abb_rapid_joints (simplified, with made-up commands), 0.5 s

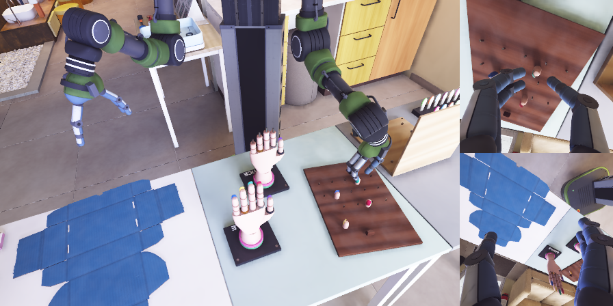R joints 3 14 115 -11 -91 -167, 565 -269 353, 0 0 -100, -94 35 0, 126, tips 0 -75 146, 12 74 147, -12 74 147. L joints 30 -2 87 -33 -88 -84, 369 438 66, 6 -10 -99, -55 82 -12, 34, tips 0 26 146, 12 -25 147, -12 -25 146. Torso joints 800. Base. Camera 1031 237 792, -67 -24 -71, -24 97 -10
T_ROB_R: MoveAbsJ [3.2,14.3,115.3,-11.1,-91.0,-167.0], v10, fine, tool0;
T_ROB_R: g_MoveTo 126.1;
T_ROB_R: Set_thumb [0.0,-74.9,145.6];
T_ROB_R: Set_index [11.5,73.6,146.7];
T_ROB_R: Set_middle [-11.5,73.6,146.7];
T_ROB_L: MoveAbsJ [30.1,-2.2,86.8,-33.2,-87.6,-83.9], v10, fine, tool0;
T_ROB_L: g_MoveTo 34.0;
T_ROB_L: Set_thumb [0.0,25.9,145.6];
T_ROB_L: Set_index [11.5,-25.1,146.6];
T_ROB_L: Set_middle [-11.5,-25.2,146.5];
Set_torso [800.4];
Set_base [0.0,0.0,0.0];

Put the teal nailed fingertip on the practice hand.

T_ROB_L: MoveAbsJ [30.3,-0.6,79.5,-33.0,-83.7,-79.5], v60, fine, tool0;
T_ROB_L: g_MoveTo 15.9;
T_ROB_L: Set_thumb [0.0,16.3,145.6];
T_ROB_L: Set_index [11.5,-15.7,146.6];
T_ROB_L: Set_middle [-11.5,-15.8,146.5];
Set_base [0.0,-0.1,0.0];
